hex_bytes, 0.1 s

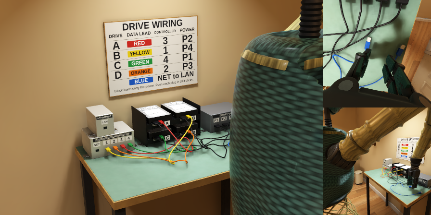R 360 562 1478, 1 100 -5, 96 0 26, 43. Base. Camera 619, -1 30 95, 100 3 0

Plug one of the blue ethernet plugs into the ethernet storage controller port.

8178BE8268068038319EC800800800
